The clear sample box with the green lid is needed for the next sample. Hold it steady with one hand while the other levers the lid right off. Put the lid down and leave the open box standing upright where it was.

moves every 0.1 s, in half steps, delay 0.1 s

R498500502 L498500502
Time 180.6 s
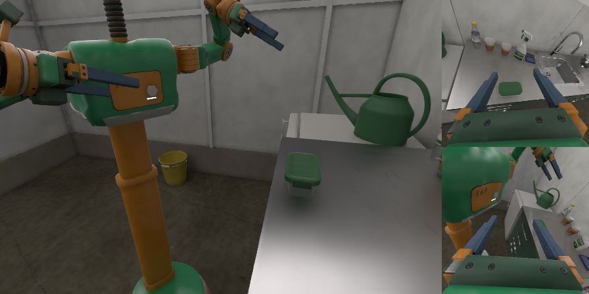C525 R454524366550530581586475456080e384529338 L542508420570548447461464415080e503513490

R498504502 L498502502
R498512502e500512500 L498512502e500512500
R498526502e500526500 L496526502e500526500
R498538502e500538500 L498538502e500538500
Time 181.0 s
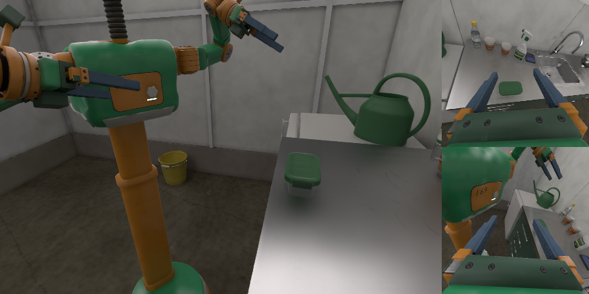C525 R454526366550530581586475456080e384530338 L542510420570548447461464415080e503514490

R498546502e498544502 L498546502e496546504
R498546500e498542502 L498548502e494544504
R498540500e498536500 L498540502e498538502
R496540502e498538500 L498540502e500538500
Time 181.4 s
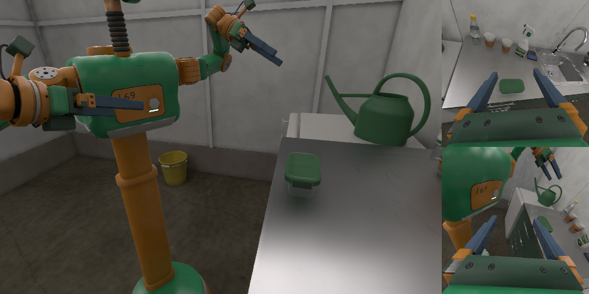C525 R454536366550530581586475456080e384539339 L542520420570548447461464415080e502523491

R496542502e500542500 L498542502e500542500
R498538502e502542500 L498538502e502540500
R498536502e502538500 L498534502e502536500
R498536502e500534500 L498534502e500534500
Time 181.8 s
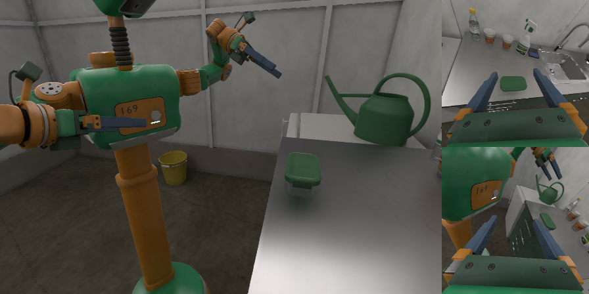C525 R454544366550530581586475456080e384547339 L542528420570548447461464415080e502532491

R498534502e500534500 L498534502e500534500
R498532502e500534500 L496534502e500534500
R498532502e500532500 L496534502e500534500
R498532502e500532498 L498532502e500532500
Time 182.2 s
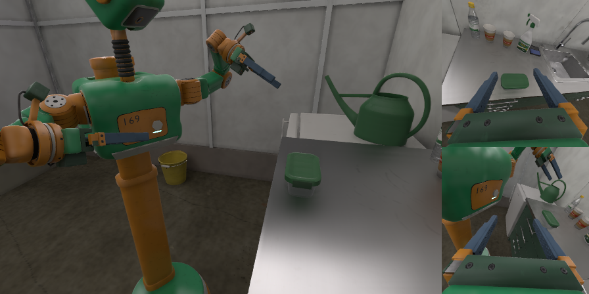C525 R454552366550530581586475456080e384555339 L542536420570548447461464415080e502539491

R498538500e500538498 L498536502e500538500
R498544500e500544500 L498544502e500544500
R498540502e500542500 L498540500e502542500
R498532502e502538498 L498532502e506536496
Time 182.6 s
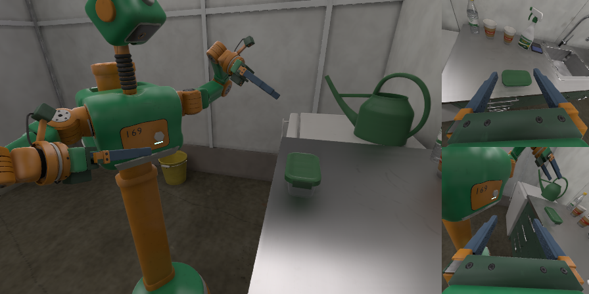C525 R454561366550530581586475456080e384565339 L542545420570548447461464415080e502550491

R498522502e504530498 L498522502e508528494
R498510502
hold
hold
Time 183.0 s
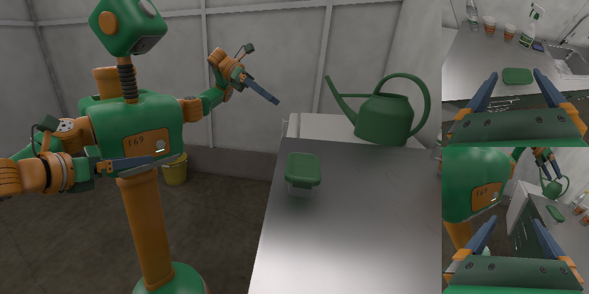C525 R454564366550530581586475456080e384569338 L542548420570548447461464415080e503553490

hold
hold
R510502507506504504500 L513510487502500498500
R523502515514508509500 L528522471
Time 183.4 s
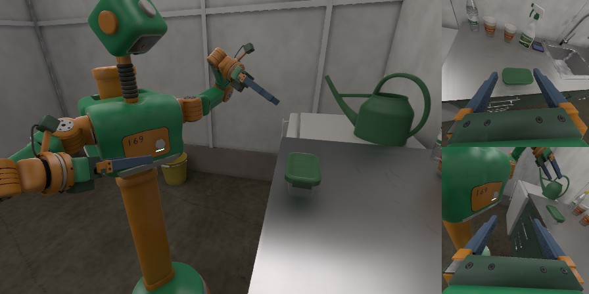C525 R454564366551530581586476455080e384569338 L542548420570548447461464415080e503553490

R537502522521510515500 L546530458504500494500
R545502524527512520500 L559534451505502490500
R549502527529514520500 L567536450503504484500
R549504527529516520500 L570532458499506478500
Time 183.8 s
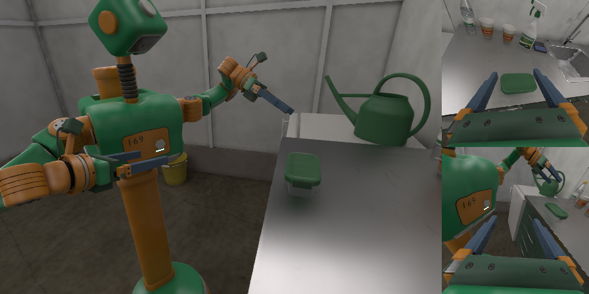C525 R463565371553523581584494446080e387571338 L553555410572546448458468415080e508551487

R549504529529516522500 L561522475496508472500
R547506529529516522500 L548512493496512468500
R547506527527516520500 L536506508496516470500
R547506527527516520500 L525502517496518472500
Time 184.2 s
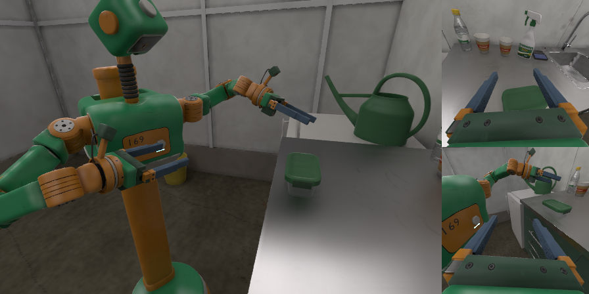C525 R474566377559515579577520439080e391574338 L566560405575530441446476419080e507552488

R549508527529516520500 L515502527497522474500
R549510525529516522494 L508504531499524476500
R549510525529516522500 L502504534501526478500
R549510525529518520491 L498506534503526480500
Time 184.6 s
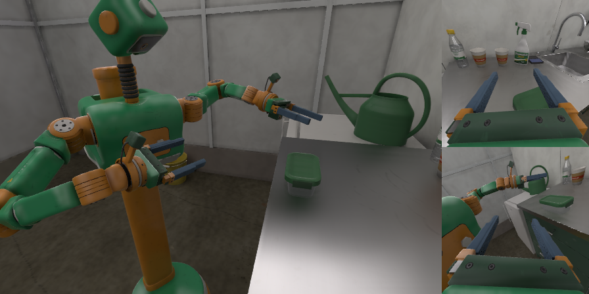C525 R485567382566508575565544438074e396576338 L570560411568516429430485430080e497552493

R549512523529518520500 L494508532505528484500
R547512523527516521492 L490512530509530488500
R547512523527516521500 L487518525513530491500
R549514523529516522491e534484494 L487524521514530493500
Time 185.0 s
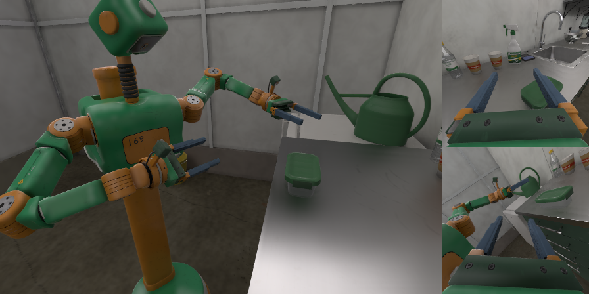C525 R496570387573504568550566443057e403577338 L569563418554513417416496446080e493541492

R549516525529516520500 L487528519516530497500e527476477
R547516523527516520492 L485532515518528501500
R547516523527516521500 L485534511520526501500
R547516523529516522491 L487536509522526501500
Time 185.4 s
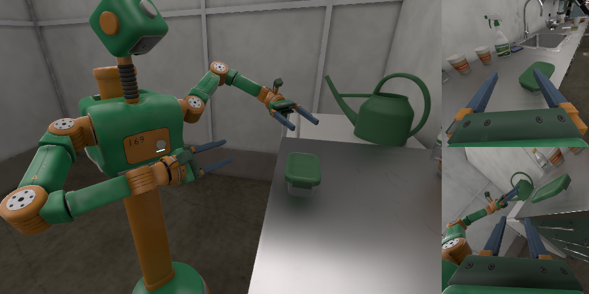C525 R507573393580501561533583455040e411574337 L567570422535523409407503465080e499536488

R547518521529518522500 L490538507522526503500
R547520521527518521500 L490540505524524505500
R547522521527516521500 L488540503524522505500
R547522521527516521500 L488540501524522503500
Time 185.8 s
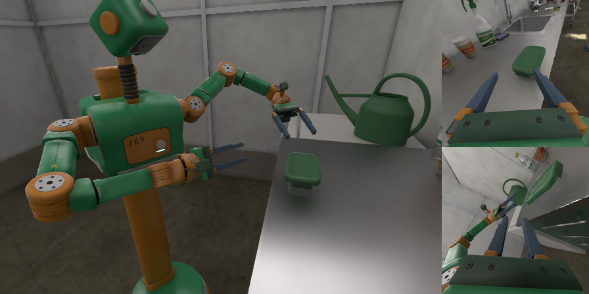C525 R518577398586503552514595472031e423568339 L565578424517539410402505483080e506536483

R547522523527516521500 L490542499524522505500
R547522523527516520500 L492542500524520505500
R543520520525514517500 L492538500522518505500
R533516516521512515500 L492530500520514503500
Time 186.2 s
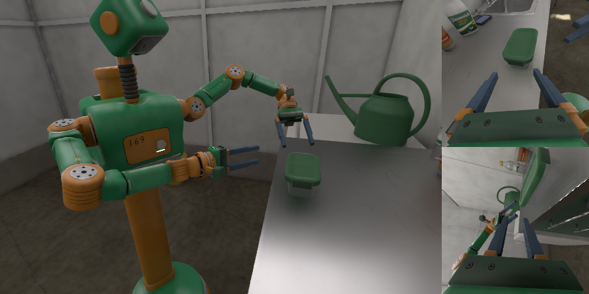C525 R529581403590506543497600492031e434567345 L564587424501555416400502500080e513538478

R523512513515510513500 L492522500516510503500
R516508509512508509500 L494514500510508503500
R506504504506504504500 L496508500
L496502500
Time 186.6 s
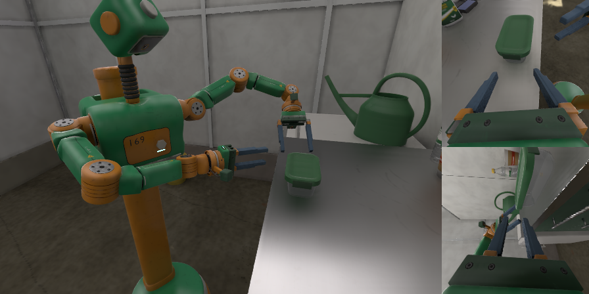C525 R534584405592510538488599503031e441568350 L563592424493563422400499508080e517540475

hold
hold
hold
hold
L494498500
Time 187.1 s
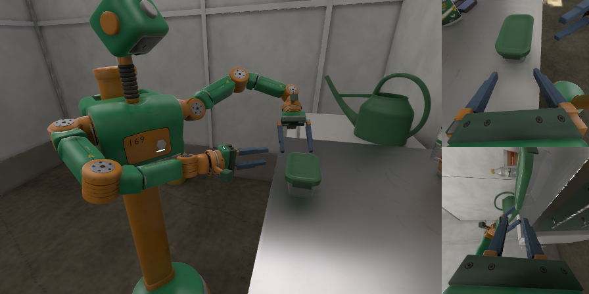C525 R534584405592510538488599503031e441568350 L563592424494563422400500508080e517540475

hold
L494498500
hold
hold
R504502502 L495510486494500500500
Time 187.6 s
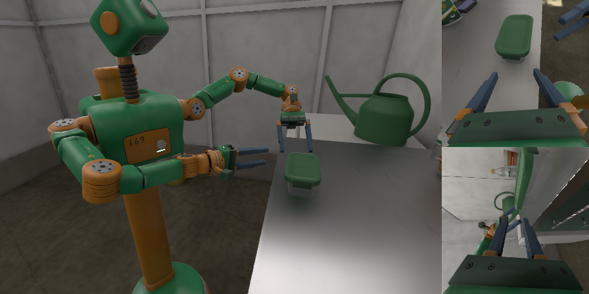C525 R534584405592510538488599503031e441568350 L563592424494563422400500508080e517540475

R514506507 L494520472488500499500
R520508507 L492524462486500499500
R522508507 L493526454486502501500
R522508507 L491522449490502499500
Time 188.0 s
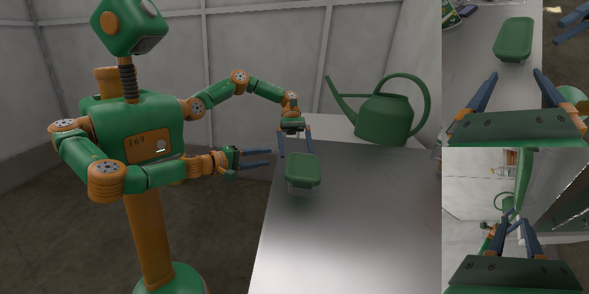C525 R537585406592510538488599503031e442569353 L562596418494557418400500508080e518543475

R524508505 L491516447
R522508503500500498500 L493510452
R522506501 L494504458500498500500
R520504499 L494500468
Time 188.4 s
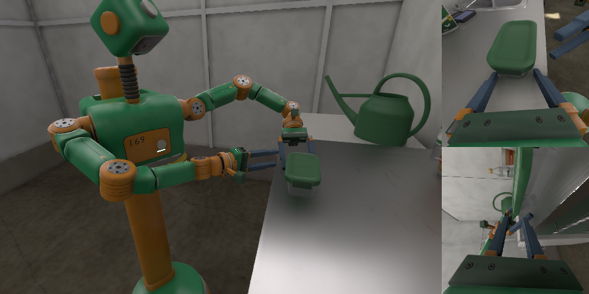C525 R543587407592509538489599503031e445572357 L561600407493554416400501509080e520547474

R518504499500502500500 L495498478498500500475
R514502497
R510500497 L496500498500500500500
hold
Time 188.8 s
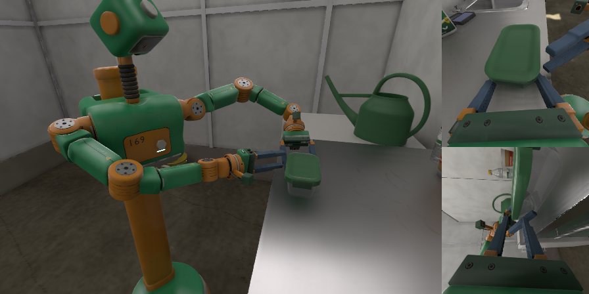C525 R548588407592509538489599504031e448574362 L561600402493553416400500508074e521549473

hold
hold
hold
hold
R502500498
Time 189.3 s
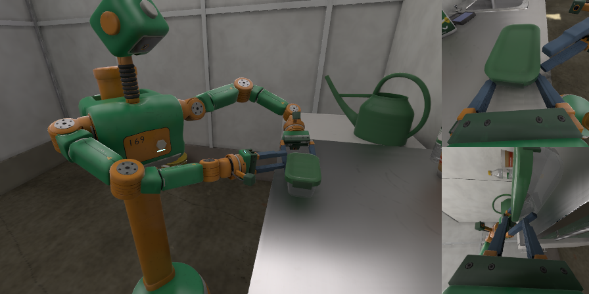C525 R549588406592509538489599504031e448574362 L561600402493553416400500508074e521549473

R508500496500500500469
hold
hold
hold
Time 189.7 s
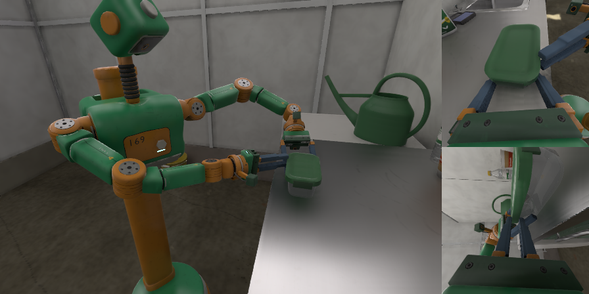C525 R550589406592509538489599504015e448575363 L561600402493553416400500508074e521549473

hold
R498494498
R498492498
R498488500 L494500502
R496486502500500496500
R496488504499498490500
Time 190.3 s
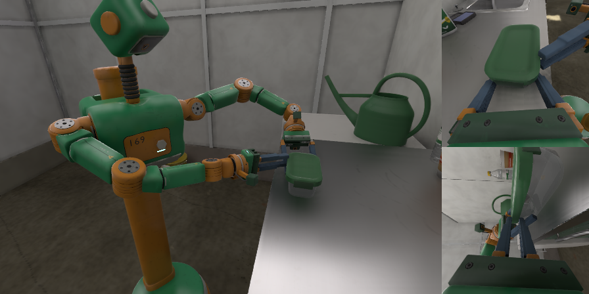C525 R550588406592510538488599504015e448573363 L561600402493553415400499508074e521549473

R496496506497498484500
R494500506495500482500
R494500504495500484500
R490498503497500490500
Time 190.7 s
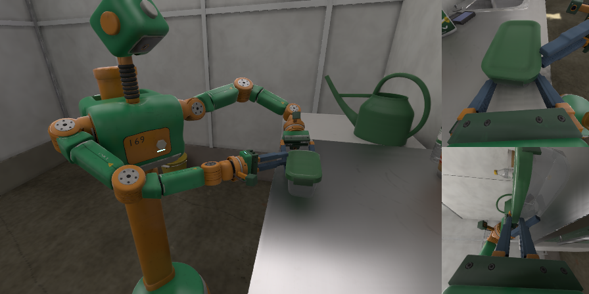C525 R550587406593502538498600501015e447581365 L561600402493554416400501508074e521549473

R488496505
R488484505502500502500
R488476503502498506500
R490466499503500512500
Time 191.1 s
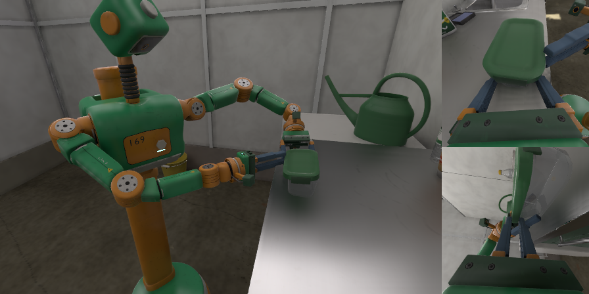C525 R548585407593499538500600501015e446580363 L560600402493553416400500508074e521549473

R494460498505500514500e518406473
R496472498501502510500e515430489
hold
R496498500500500500500
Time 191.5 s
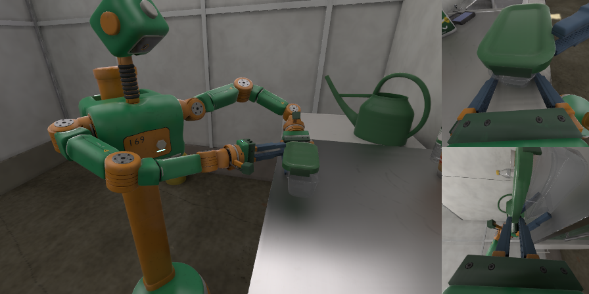C525 R547579407593506537492600503015e448566359 L560600402493553416400500508074e521549473

hold
hold
R493496480
R486494455
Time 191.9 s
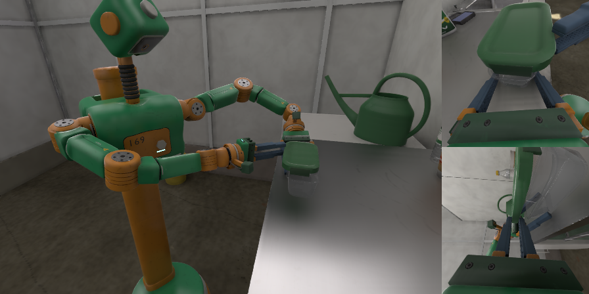C525 R547579406592506538492600503015e448567359 L560600402493553416400500508074e521549473

R480492431
R477490415502500500500
R477492407502500502500
R475496407502500506500
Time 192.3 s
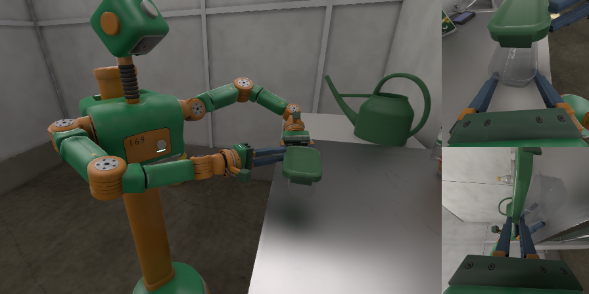C525 R544578393592506538492600503015e442567351 L561600402493553416400500508074e521549473

R475500407501500510500
R477506407503500514500 L496500502500500500510
R477520411505500518500
R478536421505500522500
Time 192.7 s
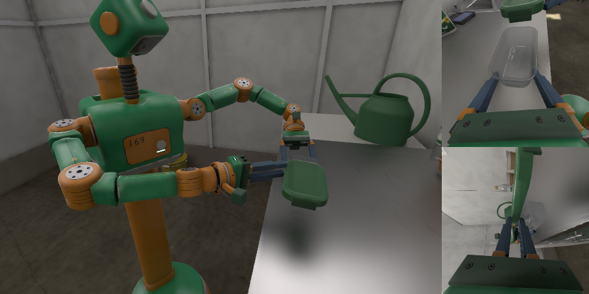C525 R539579370591513539483598505015e433566344 L560600402493553416400500508080e521549473

R485550449505500520500
R493558478503500516500
R496550496
R498534502
